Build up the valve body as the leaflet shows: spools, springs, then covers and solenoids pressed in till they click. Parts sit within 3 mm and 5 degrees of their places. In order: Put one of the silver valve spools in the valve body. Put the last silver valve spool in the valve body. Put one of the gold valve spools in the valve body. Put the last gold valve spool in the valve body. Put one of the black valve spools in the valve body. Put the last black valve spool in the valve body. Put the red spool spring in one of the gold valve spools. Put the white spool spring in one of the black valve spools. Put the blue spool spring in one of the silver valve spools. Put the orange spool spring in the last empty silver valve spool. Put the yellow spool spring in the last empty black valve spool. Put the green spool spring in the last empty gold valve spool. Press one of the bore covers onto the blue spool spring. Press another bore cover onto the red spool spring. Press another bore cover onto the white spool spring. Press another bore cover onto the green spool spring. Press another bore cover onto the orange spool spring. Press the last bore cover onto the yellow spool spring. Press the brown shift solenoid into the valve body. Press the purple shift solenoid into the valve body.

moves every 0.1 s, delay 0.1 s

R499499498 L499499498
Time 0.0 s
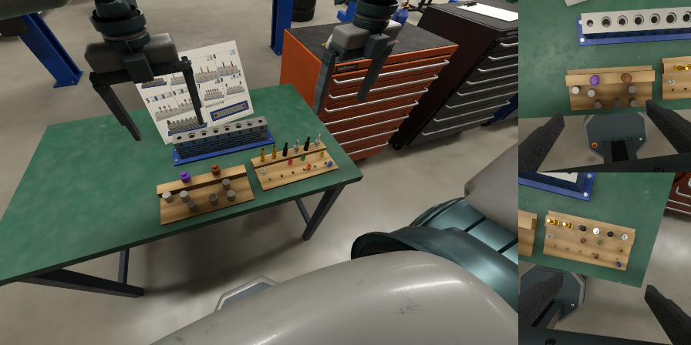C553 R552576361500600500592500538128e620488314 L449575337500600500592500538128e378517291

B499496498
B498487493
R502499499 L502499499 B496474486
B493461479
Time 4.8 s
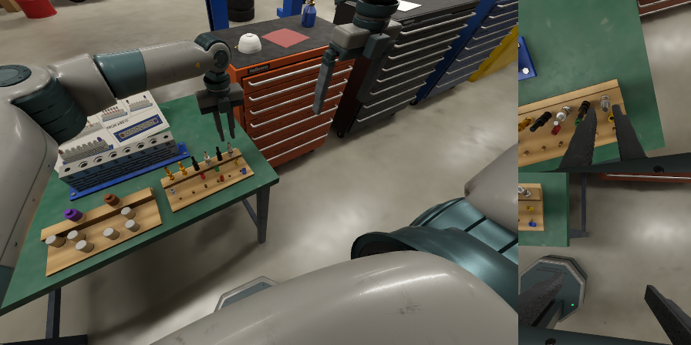C554 R552576361500600500592500538128e620487313 L472618374500600500592500538026e412545314

L500505498
L501511497
L501518497
L501521498
L500520498
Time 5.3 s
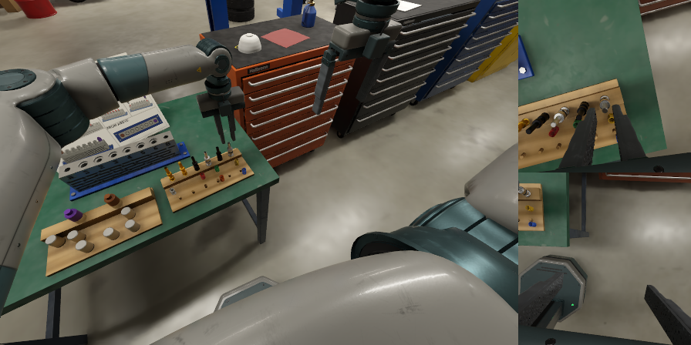C554 R552576361500600500592500538128e620487313 L473621374500600500592500538026e412547314

L499516498
L499509498
hold
L500500499
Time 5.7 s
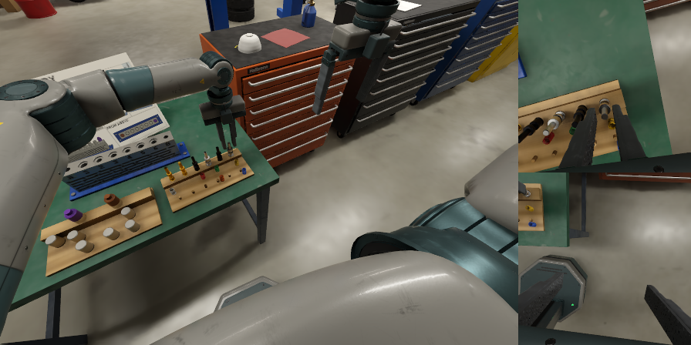C554 R552576361500600500592500538128e620487313 L473627374500600500592500538026e412550314

L500499499501500500474
hold
hold
L499499499500500500500
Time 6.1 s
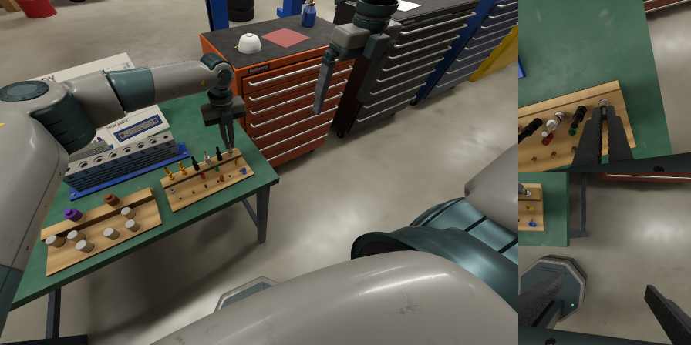C554 R552576361500600500592500538128e620487313 L473628374500600500592500538009e412551315

hold
hold
hold
L500488498
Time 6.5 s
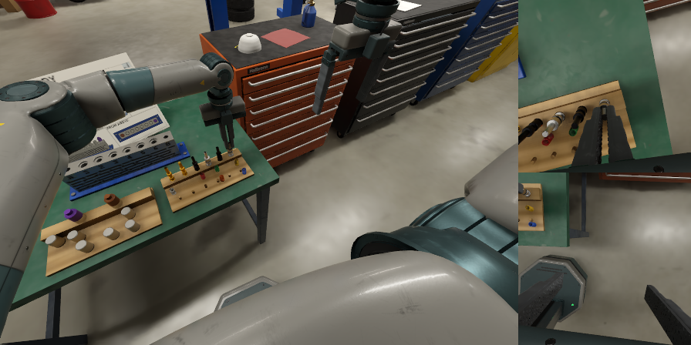C554 R552576361500600500592500538128e620487313 L473628374500600500592500538009e412551315

L500476498
L499459499e502473500
L495448498e499468498
L483444498
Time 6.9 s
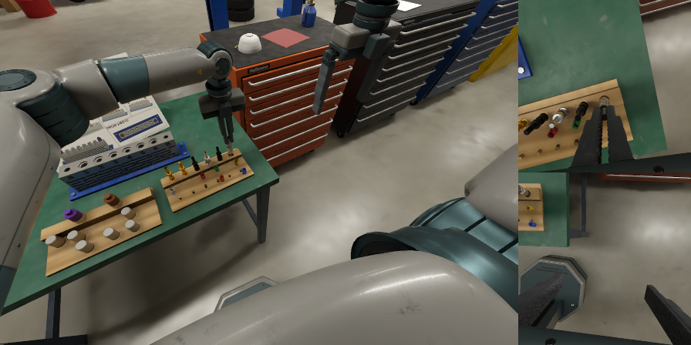C554 R552576361500600500592500538128e620487313 L473621374500600500592500538009e412546314

L470449496
L455460496
L445471495
L439481495
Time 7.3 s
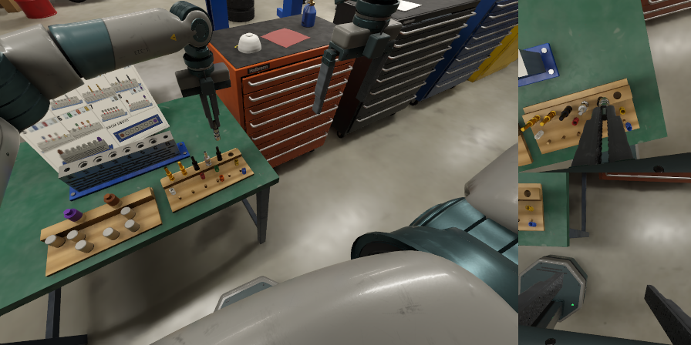C554 R552576361500600500592500538128e620487313 L462602373500600500592500538009e405535311

L436487495
L436493495
L435497495
L435500495
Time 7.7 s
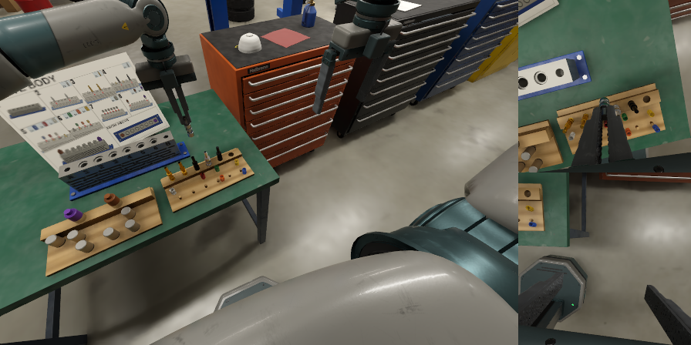C554 R552576361500600500592500538128e620488313 L440598372501600500592499538009e390533304

L435503495
L435505495
L436507494
L440509494
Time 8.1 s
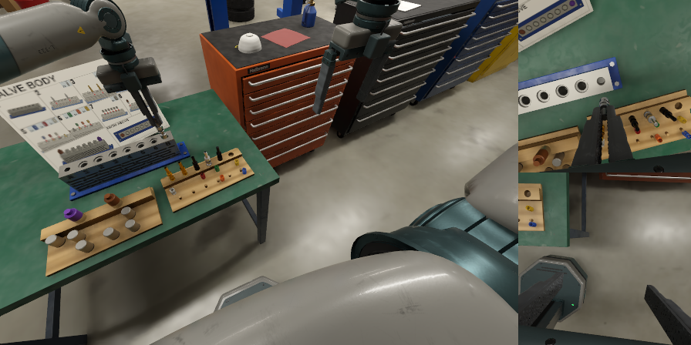C554 R553576361500600500592500538128e620488313 L420599371501600500592499538009e378535296

L447511495
L458510496
L470509497e492505494
L483505498e497501498
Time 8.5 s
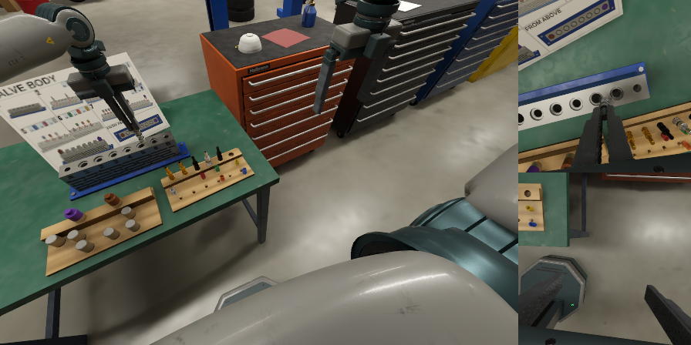C554 R553576361500600500592500538128e621488313 L401603370501600500592499538009e370538290

hold
hold
hold
L500503498
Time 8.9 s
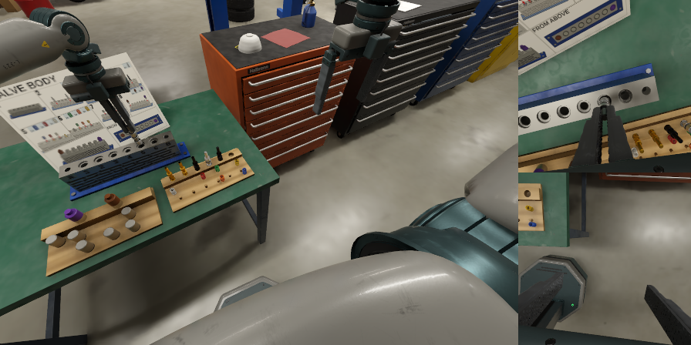C554 R553576361500600500592500538128e620488313 L397605370500600500592500538009e369538289

L500508497
L499514497
L499518498
L500525499
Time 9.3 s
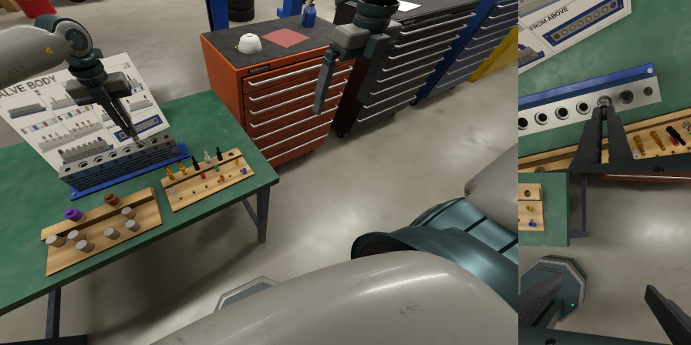C554 R553576361500600500592500538128e620488313 L397608370500600500592500538009e368540289

L500530499
L500528499
L500522498500500500518
L500513498
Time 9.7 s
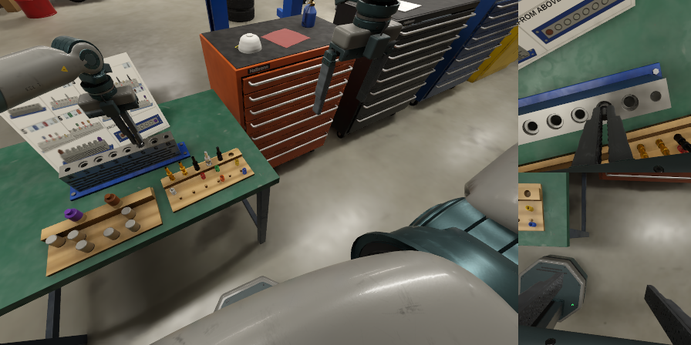C554 R553576361500600500592500538128e620488313 L397618370500600500592500538011e368545289

hold
hold
L499499499
hold
hold
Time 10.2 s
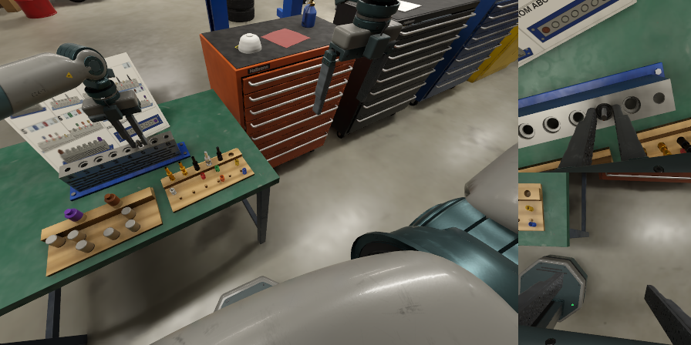C554 R553576361500600500592500538128e620488313 L397620370500600500592500538027e368547289

hold
L500488499
L503477498
L518468497
L536468494
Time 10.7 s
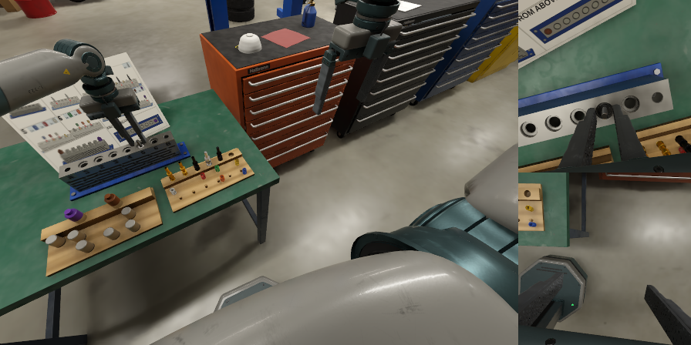C554 R553576361500600500592500538128e621488313 L397617370500600500592500538027e368545289

L553476493
L561486492
L565496491
L566502491e525499520
